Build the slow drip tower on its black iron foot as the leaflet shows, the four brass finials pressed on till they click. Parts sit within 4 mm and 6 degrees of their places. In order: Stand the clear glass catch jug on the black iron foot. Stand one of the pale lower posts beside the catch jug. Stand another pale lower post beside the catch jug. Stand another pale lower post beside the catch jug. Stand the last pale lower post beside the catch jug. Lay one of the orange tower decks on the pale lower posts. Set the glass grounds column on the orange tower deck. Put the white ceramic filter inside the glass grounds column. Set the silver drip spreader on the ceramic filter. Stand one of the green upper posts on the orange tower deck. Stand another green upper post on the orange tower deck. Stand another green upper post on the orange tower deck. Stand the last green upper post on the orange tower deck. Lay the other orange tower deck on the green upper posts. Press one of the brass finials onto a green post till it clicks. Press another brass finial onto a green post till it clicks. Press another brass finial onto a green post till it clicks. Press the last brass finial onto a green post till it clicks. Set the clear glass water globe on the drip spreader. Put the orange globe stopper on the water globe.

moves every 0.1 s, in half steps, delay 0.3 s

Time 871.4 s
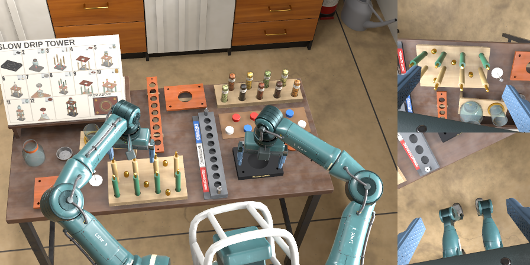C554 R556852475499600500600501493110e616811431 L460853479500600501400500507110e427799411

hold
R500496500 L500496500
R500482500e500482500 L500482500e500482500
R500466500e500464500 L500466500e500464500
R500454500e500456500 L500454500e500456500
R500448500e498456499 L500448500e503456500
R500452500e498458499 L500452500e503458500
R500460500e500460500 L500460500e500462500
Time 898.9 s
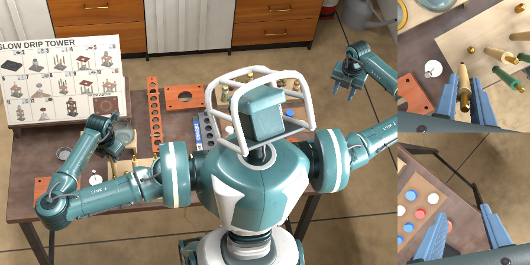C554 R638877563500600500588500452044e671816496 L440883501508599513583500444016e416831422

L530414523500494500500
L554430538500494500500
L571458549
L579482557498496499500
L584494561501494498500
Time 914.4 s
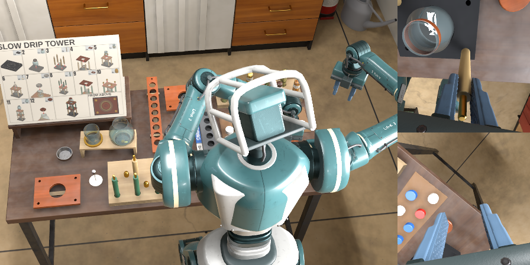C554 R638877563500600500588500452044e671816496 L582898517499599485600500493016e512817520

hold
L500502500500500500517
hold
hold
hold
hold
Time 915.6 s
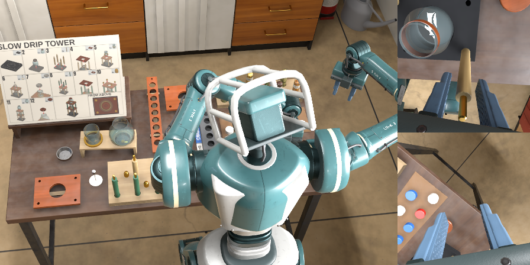C554 R638877563500600500588500452044e671816496 L582899517499599485600500493033e513818520

L486404502500500500512
L449436501503500500500
L412474504504500501500
R499500502 L392494506503500500500
L388502506503500500500
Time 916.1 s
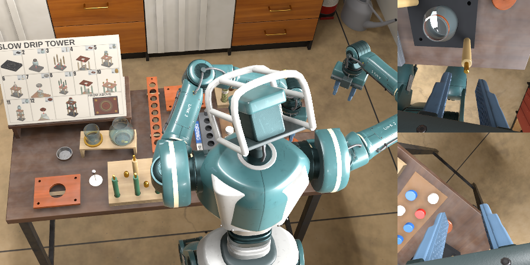C554 R638877563500600500588500452044e671816496 L581877517499599485600500493033e508806520

L389504504
L391502505503500502500
L391502505504500501500
L391502505503500500500
L391504505503502502500
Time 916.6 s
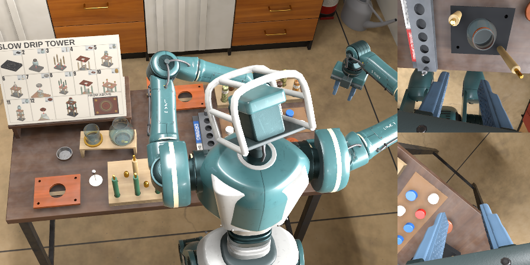C554 R638877563500600500588500452044e671816497 L553873519500599489600500493044e480800520

L391506505503502502500
L391506505503500500500
L391508505503500500500
L392510506503500502500e421508433
L394510505503500502500
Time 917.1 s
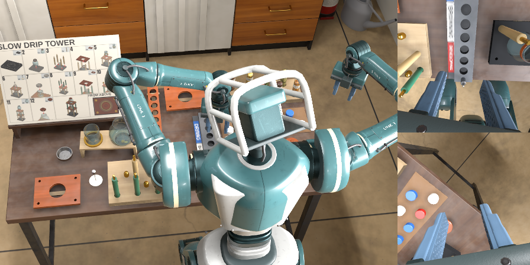C554 R638877563500600500588500452044e671816497 L523874521499600493600500493045e452800511

L394510505504500501500
L392512506504500501500
L392512506504500501500
L392510506504500501500
L398510506e467522427
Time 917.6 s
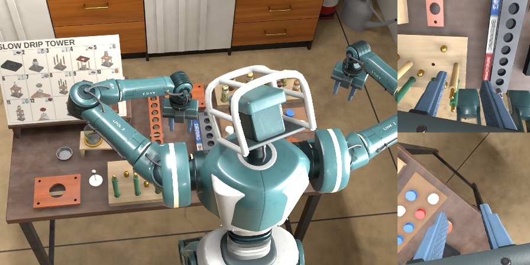C554 R638877563500600500588500452044e671816497 L489877523500600496600499493045e424806486

L411510505503500502500e477516440
L436506505
L462504501
L482502501
hold
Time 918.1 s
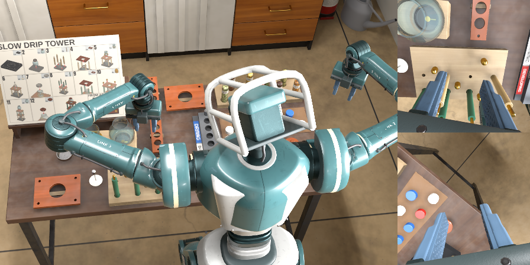C554 R638877563500600500588500452044e671816497 L462880525500600500600500493045e415813467

hold
hold
L500502487
L500502470
L499504449
L496506432
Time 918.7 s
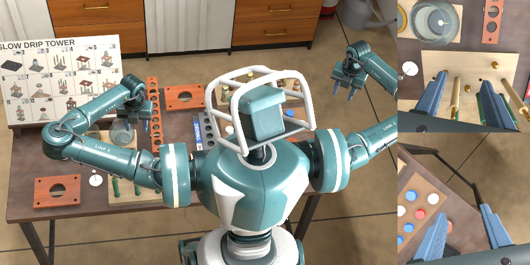C554 R638877563500600500588500452044e671816497 L459880525500600500600500492045e414813466

L494510425
L496512429
L497524450
L498534473
L500542490
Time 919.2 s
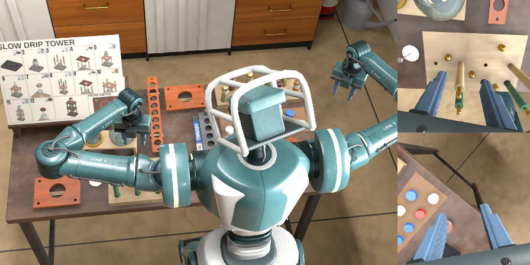C554 R638877563500600500588500452044e671816497 L458882508500600500600500493045e411821447

L500544497
L500544500
L500542500
L500538500
L500528500
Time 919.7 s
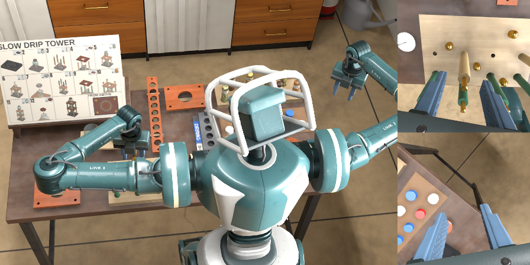C554 R638877563500600500588500452044e671816497 L457892503500600500600500492045e411823446

L500516500501500498500
hold
hold
hold
L502498501500500500460
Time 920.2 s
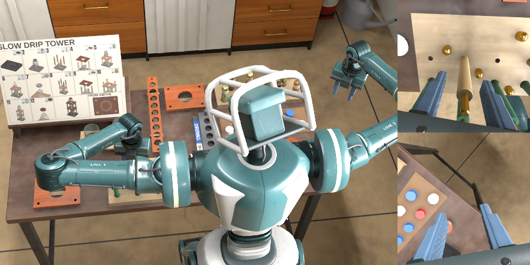C554 R638877563500600500588500452044e671816497 L457900503500600500600500492045e411824447

L502498501500500500460
L500500500500500500460
L500500500500500500465
hold
L500500500
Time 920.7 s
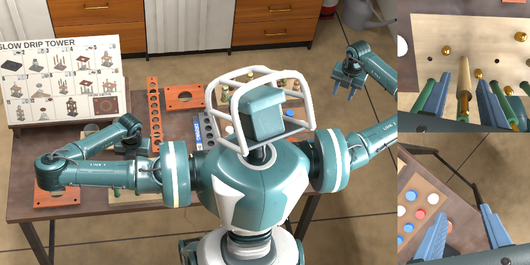C554 R638877563500600500588500452044e671816497 L457900503500600500600500492026e411824447

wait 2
L500494500
L500482500
L500462500
L498440499
L500420500
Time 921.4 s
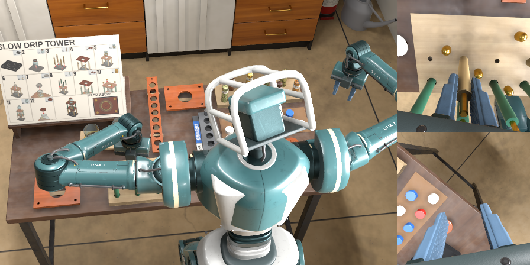C554 R638877563500600500588500452044e671816497 L457900503500600500600500492016e411824447

L502406501
L520412510499500502500
L548432523
L569458537
L585484544
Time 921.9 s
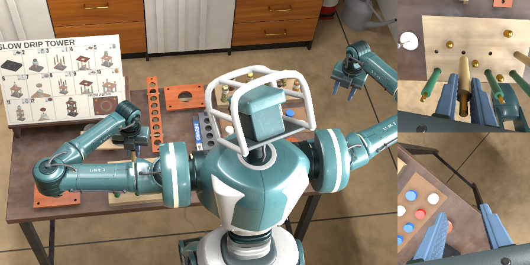C554 R638877563500600500588500452044e671816497 L458878503500600501600500493016e411822445

L589498545
L592500544
L593500546
L592500547e557474603
L591500546e564474594
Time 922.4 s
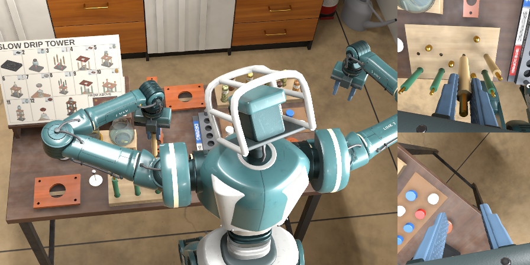C554 R638877563500600500588500452044e671816497 L477871512499600499600501493016e416812470

L591500546e571480586
L592502544e575488579
L593504543500500497500e579494572
L594512531
L595522514
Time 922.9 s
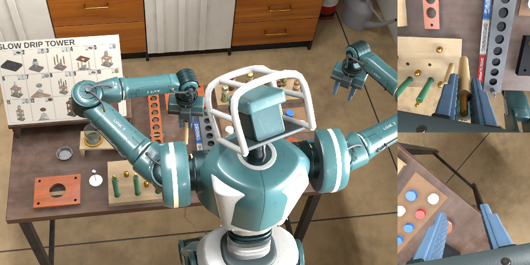C554 R638877563500600500588500452044e671816497 L505871526499600500600501493016e438804502

L592532494
L584542475
L574550458
L567554451
L563552450
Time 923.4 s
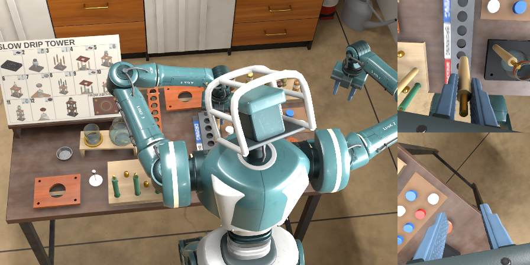C554 R638877563500600500588500452044e671816497 L531877529500600500600500493016e461807517

L558548453
L546536462
L529524474
L514512488
L504504495
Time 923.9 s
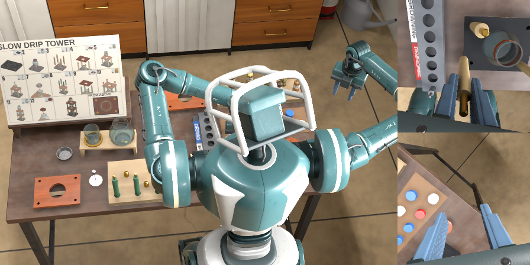C554 R638877563500600500588500452044e671816497 L547890517500600500600500493016e476813522

hold
L500500500
hold
L500502500
L500504500
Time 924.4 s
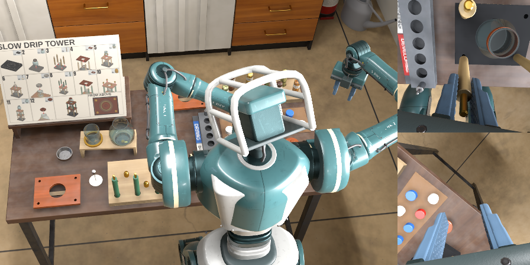C554 R638877563500600500588500452044e671816497 L551893513500600500600500493016e481815523

L502504501
hold
L500500500
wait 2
L500504500
L498510499
L498512499
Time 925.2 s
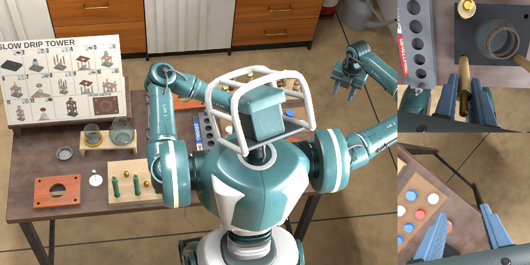C554 R638877563500600500588500452044e671816497 L551894513500600500600500492016e481815523

L500514500
L500516500
L500516500
L500514500e507502500
L500512500
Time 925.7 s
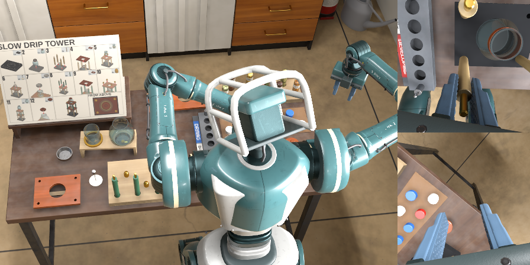C554 R638877563500600500588500452044e671816497 L551897513500600500600500492016e481817524

L500508500
hold
hold
L500502500500500500517
hold
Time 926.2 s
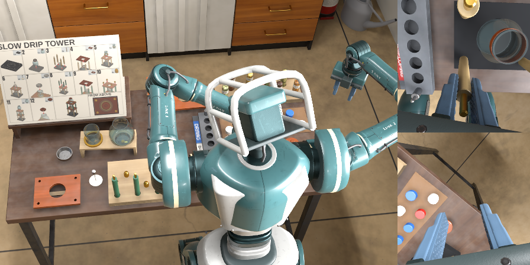C554 R638877563500600500588500452044e671816497 L551900513500600500600500493016e482818524

L500502500
hold
hold
hold
L500488500
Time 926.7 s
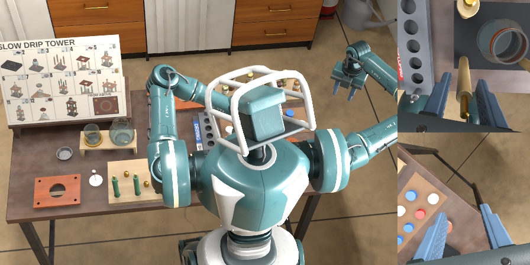C554 R638877563500600500588500452044e671816497 L551900513500600500600500493033e482818524

L500474500
L499452502
L499432502
L500414500499496502500
L496410499499490502512
L472430497497480500500
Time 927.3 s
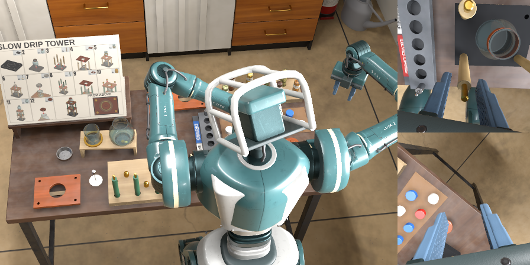C554 R638877563500600500588500452044e671816497 L551890514500600501600500493033e480812523

L446456495493472500500
L421480495493468500500
L406496494493468500500
L402504491493468500500
L402506491493468500500e400504447
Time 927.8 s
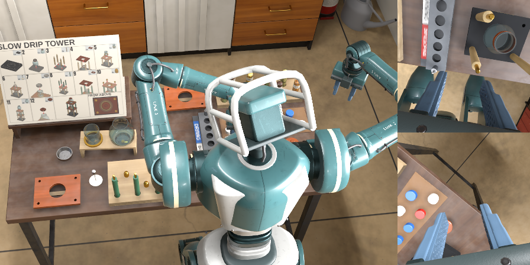C554 R638877563500600500588500452044e671816497 L540874513501600497599500513045e466804518

L402508494493468500500e404506438
L404510495494468498500e404514428
L404514495494468498500e410520420
L405516493494470498500e419522414
L415516493496472499500
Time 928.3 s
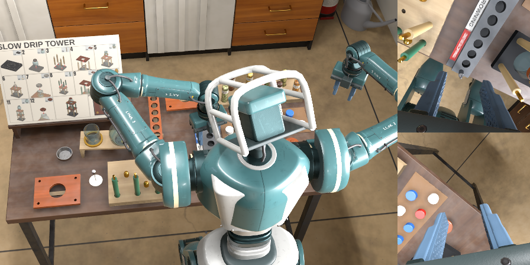C554 R638877563500600500588500452044e671816497 L513875511505600491590499543045e438806503

L426514495496476499500
L448510496497484500500
L470506497500490500500
L487504500500496500500
hold
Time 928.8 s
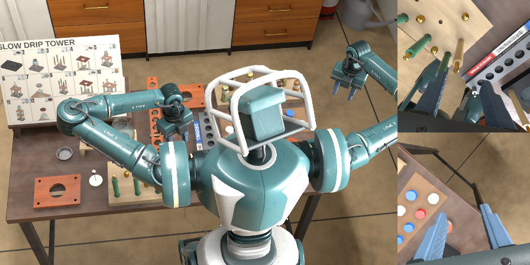C554 R638877563500600500588500452044e671816497 L491879510510599489577500564045e420812482

hold
hold
L508508493
L512518487
L514530485
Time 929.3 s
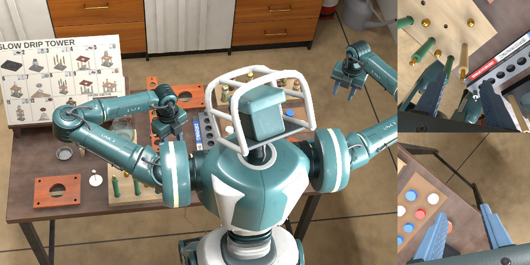C554 R638877563500600500588500452044e671816497 L490880510510599489576500565045e419813480

L511540488
L506542495
L503542500
L501544498
L500542500e504510511
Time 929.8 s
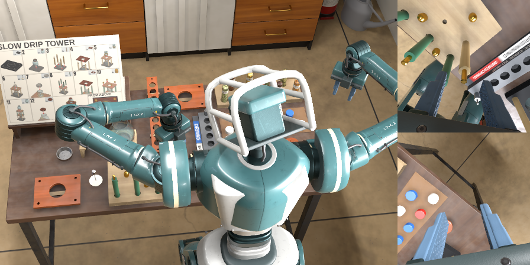C554 R638877563500600500588500452044e671816497 L493888507510599489576500565045e421817483

L500536500
L500528500
L500516500
hold
L500500500
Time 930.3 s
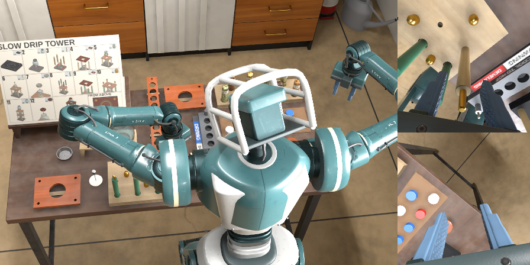C554 R638877563500600500588500452044e671815497 L493899507510599489576500565045e422820486

hold
L500500500500498500460
L500500500500500500460
L500500500500500500460
L500500500500500500466
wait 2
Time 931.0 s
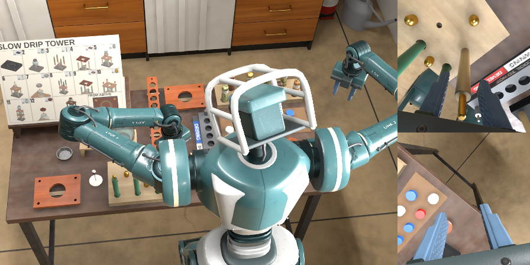C554 R638877563500600500588500452044e671815497 L493900507510599489576500565029e422821486

L500498500
L500488500
L500472500
L500448500
L500426500
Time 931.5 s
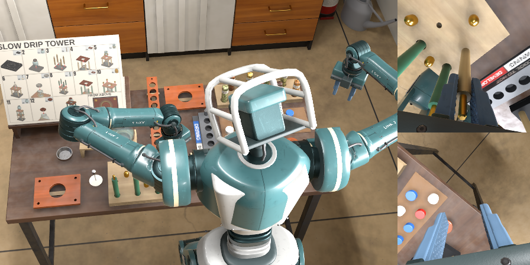C554 R638877563500600500588500452044e671815497 L493899507510599489576500565016e422820485

L504410505500496500500
L514410511497494500500e506458505
L539436532497492500500e529460542
L563468555500492500500e552470574
L576488565500494500500e563484585
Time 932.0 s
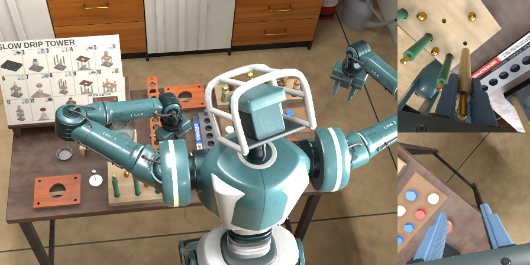C554 R638877563500600500588500452044e671815497 L493883507510599490575499566016e420814482

L581496566500494500500e569488582
L581500566501494498500e575494574
L579502567501494498500e578498566
L579502567501494498500
L579502567501494498500
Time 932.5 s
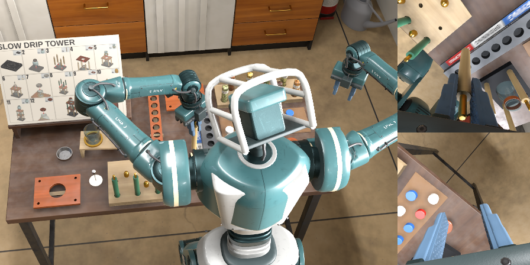C554 R638877564500600500588500452044e671815497 L510874521510599489570501571016e435807501

L579502567501492498500
L581504566500492500500
L586510555500494500500
L591520539503494500500
L594530516503492500500
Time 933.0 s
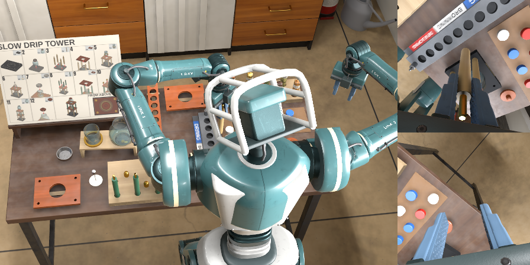C554 R638877563500600500588500452044e671815497 L535874541511599489565501576016e463808518

L592540494501492498500
L586548475501492498500
L579550465501492498500
L571546463500494500500
L564540465500496500500
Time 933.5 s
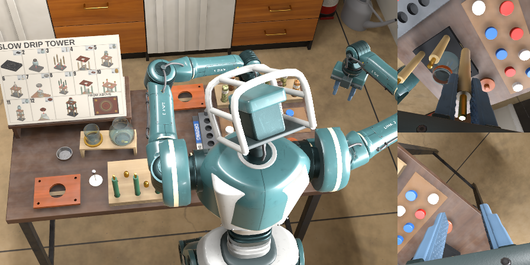C554 R638877563500600500588500452044e671815497 L558880546512599490561501579016e483813523

L546530475
L526518485500498500500
L510508493
L503502500
hold
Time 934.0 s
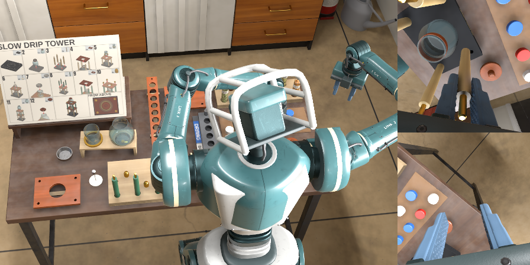C554 R638877563500600500588500452044e671815497 L576892537512599491557500582016e499819523

hold
L505500506
L509500512503500500500
L510504510
L508508509
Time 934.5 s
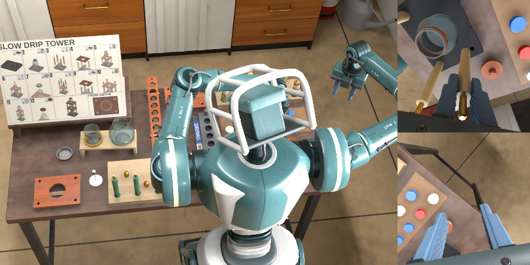C554 R638877563500600500588500452044e671815497 L578893537512599491556500583016e501820523

L504506505
hold
hold
L500504500
L500510500
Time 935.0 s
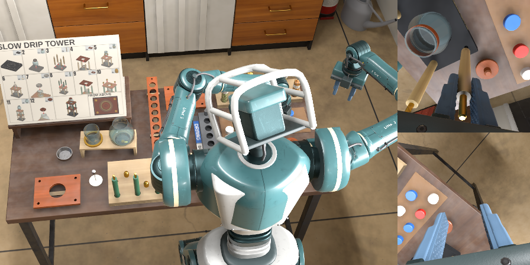C554 R638877563500600500588500452044e671815497 L580894539512599492556499583016e503821523

L500514500
L500514500
L500514500
L500516500
L500516500
L500514500
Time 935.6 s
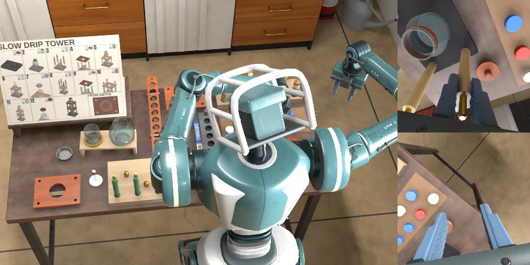C554 R638877563500600500588500452044e671815497 L580897539512599492556499583016e503823523

hold
hold
hold
L500504500500500500517
hold
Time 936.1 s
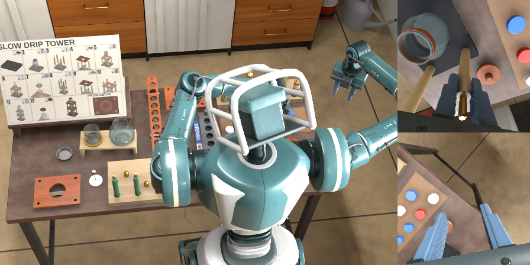C554 R638877563500600500588500452044e671815497 L580900539512599492557499583016e504824523

hold
hold
hold
hold
L499486502
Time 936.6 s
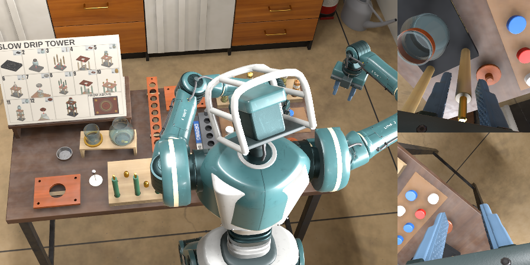C554 R638877563500600500588500452044e671815497 L580900539512599492557499582033e504824523

L499468502
L500444500
L501424498
L496426502499504502500
L491442506500510503521
L475468514502522501500
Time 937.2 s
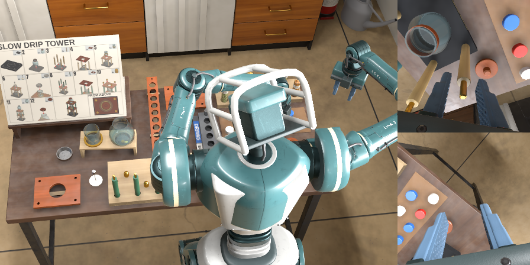C554 R638877563500600500588500452044e671815497 L580888539513599493556499583033e502818523

L460490523503532502500
L452500527503536502500
L451502528503536502500
L451502528503536502500
L451500528505536504500
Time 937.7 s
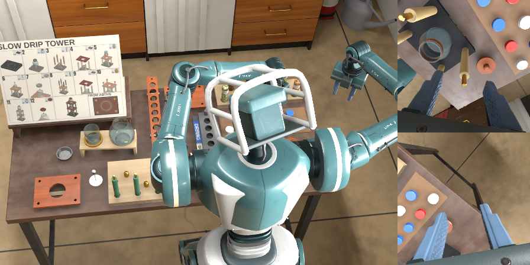C554 R638877563500600500588500452044e671815497 L573880542509599492571499570054e499814523

L451500528505536504500
L451500528503536502500
L451502528504538501500
L453502529506538502500
L454502528506536502500
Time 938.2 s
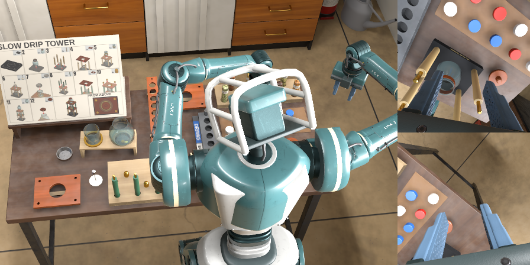C554 R638877563500600500588500452044e671815497 L558880551503600493593500538054e489814524

L454502528504536501500
L454506528504536501500
L454510528506536499500
L458512526506536499500
L458514526506536499500
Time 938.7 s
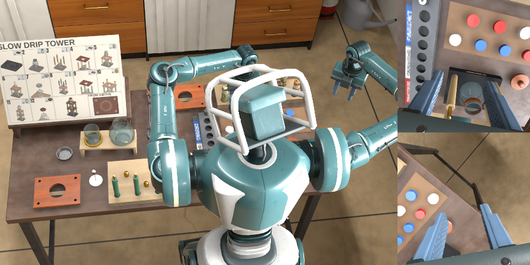C554 R638877563500600500588500452044e671815497 L546881558501600497600500506054e482815524

L457518527506536499500
L458522526506536499500
L459524524506536499500
L462526524504536498500
L462528524504536498500
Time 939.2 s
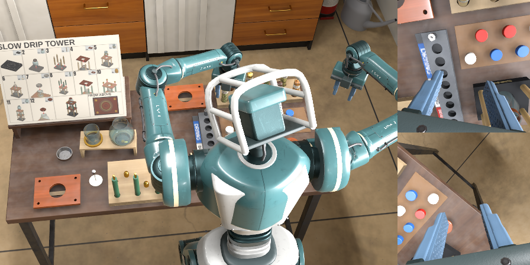C554 R638877563500600500588500452044e671815497 L533886567501600502595500468054e473818522

L462528524504536498500
L462530524504536498500
L461530525505536496500
L462530524505536496500
L462528524505536496500
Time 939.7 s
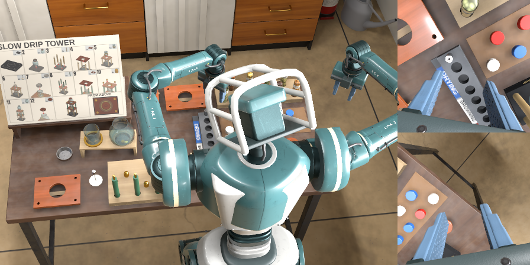C554 R638877563500600500588500452044e671815497 L522893574504600504578500437054e467823521

L463528522502538497500
L463528522502538497500
L463530522504536495500
L462530524504536495500
L462530521502536497500
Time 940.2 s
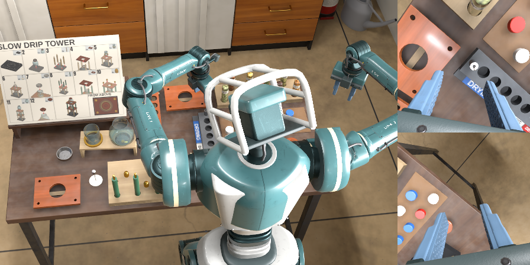C554 R638877563500600500588500452044e671815497 L513901580508600505554500416054e463828520

L464528521502536497500
L471524518502528497500
L480518513502520497500
L490508507501512498500
L496502502
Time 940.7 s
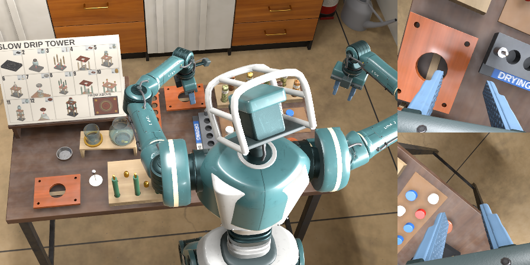C554 R638877563500600500588500452044e671815497 L502909586514599503521500402054e464836519

hold
hold
L498508499
L497518500500502500500
L494534501500504500500
L494546501500504500500
